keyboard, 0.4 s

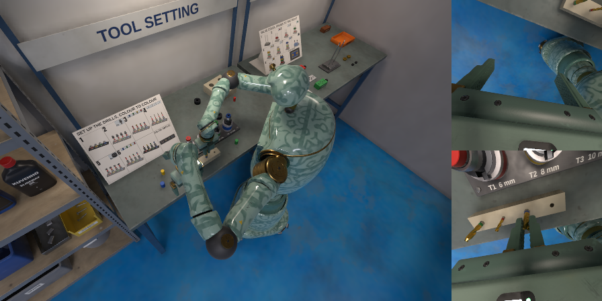R -31 978 644, -1 100 1, 80 1 61, 11. L -90 827 392, 0 100 0, 71 0 70, 110. Base. Camera 1069, 6 83 56, 100 -7 0

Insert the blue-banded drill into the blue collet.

R> r12 x10
